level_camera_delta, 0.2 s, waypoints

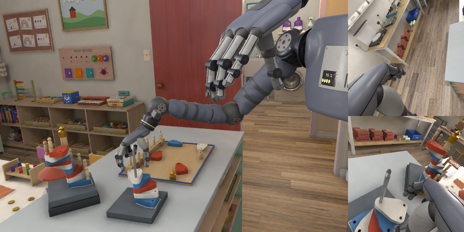R -159 410 881, 4 97 -25, -99 0 -16, 65, tips 15 7 125, 24 87 126, 6 87 126, -10 41 65, -22 39 57. L 109 75 426, 0 100 0, 95 0 32, 96, tips 15 12 123, 21 -106 124, 4 -106 125, -13 -107 122, -28 -104 102. Base. Camera 541, -1 26 96, 100 5 0

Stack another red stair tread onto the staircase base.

R504498521502514500524t500488500i500512500m500512500r500499501l500500501 L501499500
